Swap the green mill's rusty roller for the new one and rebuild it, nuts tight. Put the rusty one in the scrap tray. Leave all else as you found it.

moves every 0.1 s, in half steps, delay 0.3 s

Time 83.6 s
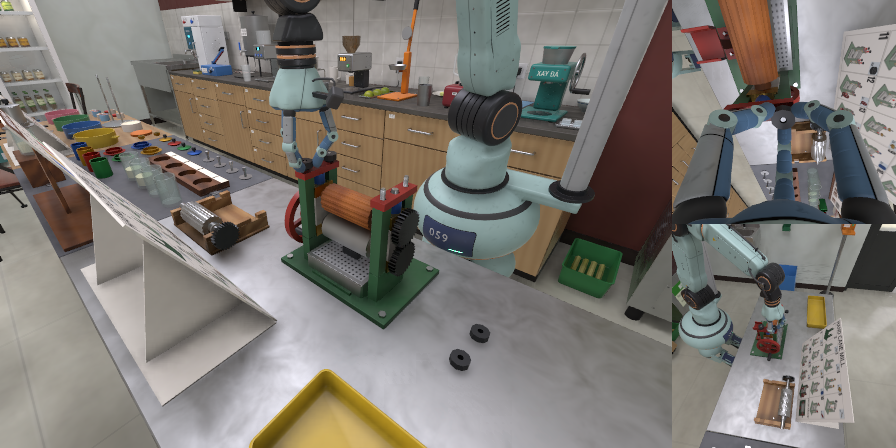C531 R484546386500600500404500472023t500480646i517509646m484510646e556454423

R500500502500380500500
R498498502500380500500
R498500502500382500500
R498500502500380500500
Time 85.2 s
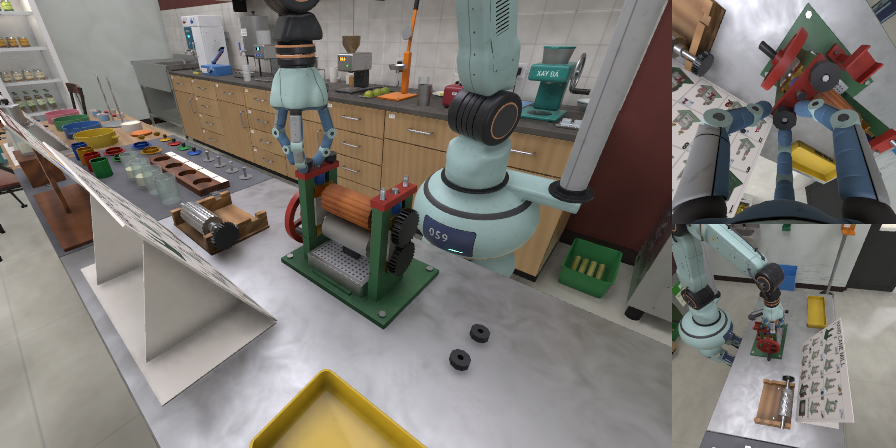C531 R484546386500600500576500435032t500476646i520511647m480513647e556454423

R500500500500620500500t500499500
R500500500502620500500
R500500500502618500500
R500500500500618500500
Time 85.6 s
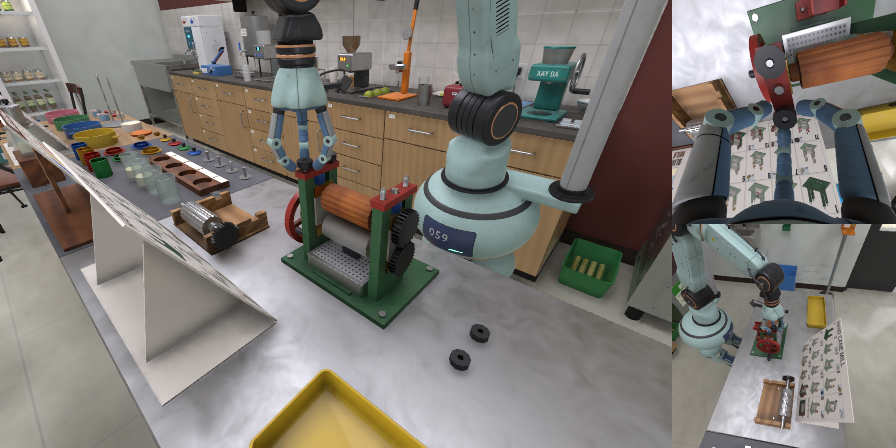C531 R484546386500600500496500400034t500475647i522512647m478513647e556454423

R500500500500618500500
R500500500500618500500
R500500500500618500500
R500500500500618500500
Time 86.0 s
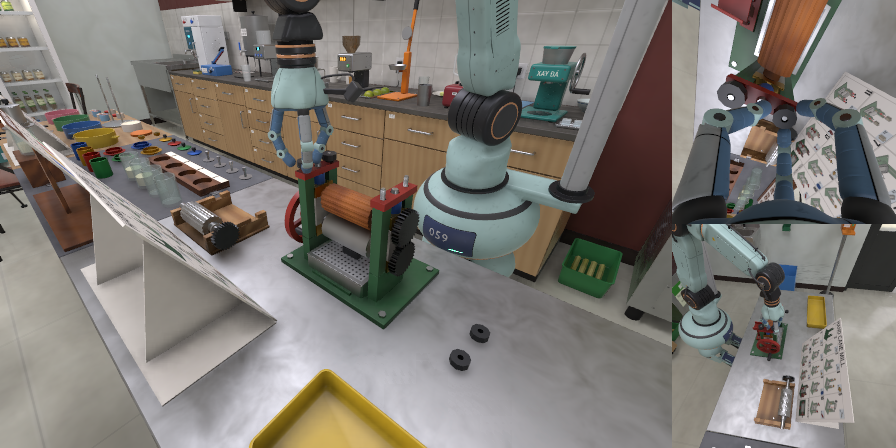C531 R484546386500600500419500441034t500475647i522512647m478513647e556454423

R500500500502618500500
R500500500502618500500
R500500500500620500500
R500500500500618500500
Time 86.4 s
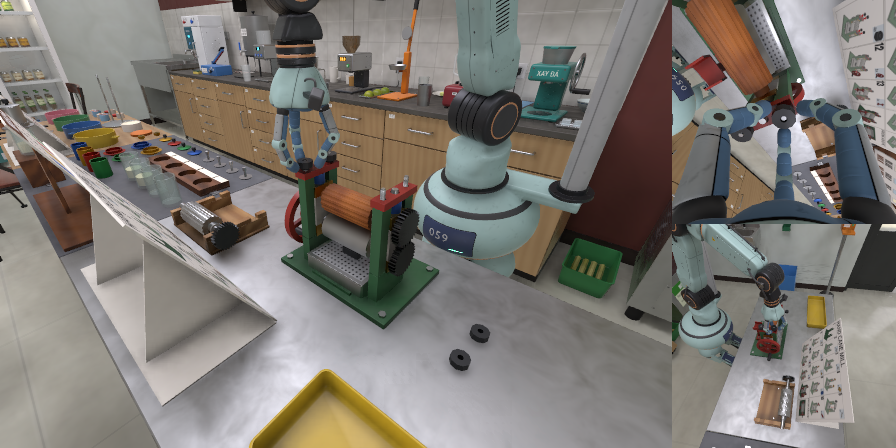C531 R484546386500600500404500526035t500475647i522512647m478513647e556454423

R500500500502620500500
R500500500502620500500t500502500i499499500m502499500
R500500500500620500500t500505500i495498500m505497500
R500500500500618500500t500505500
